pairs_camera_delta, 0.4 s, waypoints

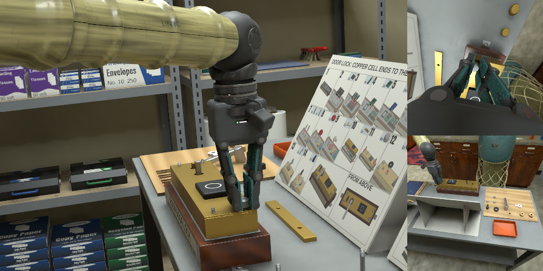R 59 90 880, 8 97 21, -98 12 -15, 13. Camera 381, -8 -97 -21

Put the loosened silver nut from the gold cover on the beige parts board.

position x=+1 y=+0 z=+1 rotation rx=-4.0 ry=-46.1 rz=-10.0 grip=-13
